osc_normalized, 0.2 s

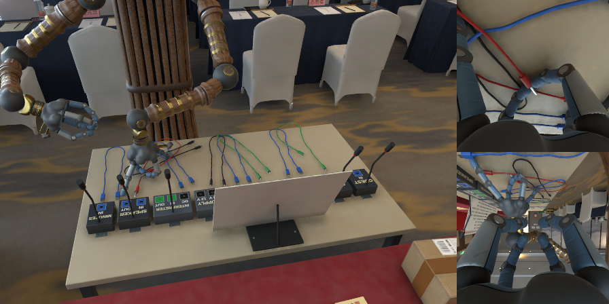R 533 -276 222, 0 87 -48, -71 34 62, 38, tips 0 -28 179, 29 0 179, 0 29 179, -29 0 179. L 614 -89 -3, -1 -1 -100, 66 75 -1, 7, tips 0 8 159, 141 0 161, 2 -18 157, -141 0 161. Base. Camera 1786 35 965, -79 15 -60, 19 98 0

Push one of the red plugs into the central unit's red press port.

[0.003, 0.000, -0.002, 0.000, 0.000, 0.000, 0.61, 0.000, 0.000, 0.000, 0.000, 0.000, 0.000, 0.000, 0.000, 0.000, 0.000, 0.000, 0.000, -0.004, 0.002, 0.085, 0.000, -0.002, 0.008, 1.00, 0.000, 0.000, 0.000, -0.021, 0.001, 0.015, 0.000, 0.000, 0.000, 0.014, 0.001, 0.011, 0.000, 0.000, 0.000]
